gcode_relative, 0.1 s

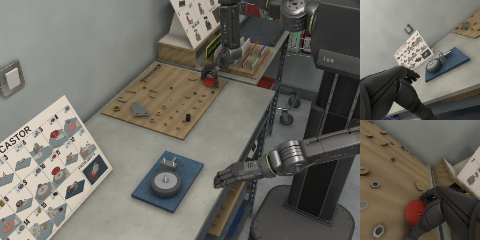R -15 -557 21, 0 0 -100, -26 -96 0, 80, tips 13 -7 104, 18 85 105, 3 86 105, -10 86 102, -24 86 87. L 588 -168 117, 12 -27 -96, -41 87 -29, 81, tips 13 10 103, 18 -89 104, 3 -90 105, -11 -90 102, -24 -88 86. Base. Camera 1316 101 938, -68 -41 -61, -52 85 0

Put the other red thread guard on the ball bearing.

T1 G91 G1 X0.0 Y0.0 Z0.0 A0.0 B0.0 C0.0 S71.3
T1 M100 (thumb) 0.0 2.6 0.0
T1 M100 (index) 0.0 -3.0 0.0
T1 M100 (middle) 0.0 -2.9 0.0
T1 M100 (ring) 0.0 -1.9 0.0
